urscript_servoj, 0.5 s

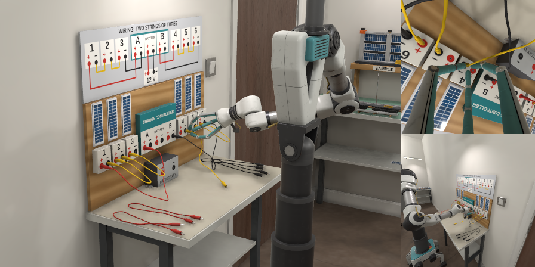R joints -8 53 -21 106 -8 -23 -30, 618 -384 972, 89 9 -45, -9 100 0, 13, tips 0 -13 200, 12 6 200, -10 6 199. Torso joints 514. Base. Camera -625 1631 1631, 49 -83 -27, -86 -51 0
servoj([-0.1461, 0.9167, -0.3610, 1.8497, -0.1434, -0.4065, -0.5270])
rq_move(236)
set_thumb([0.000, -0.013, 0.200])
set_index([0.012, 0.006, 0.200])
set_middle([-0.010, 0.006, 0.199])
set_torso([0.514])
set_base([0.000, 0.000, 0.0000])

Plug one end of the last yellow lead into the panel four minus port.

servoj([-0.1885, 0.2204, 0.1189, 1.5582, -0.5684, 0.1687, -0.7869])
rq_move(238)
set_thumb([0.000, -0.012, 0.200])
set_index([0.011, 0.007, 0.200])
set_middle([-0.011, 0.006, 0.199])
set_base([0.000, 0.000, -0.0006])
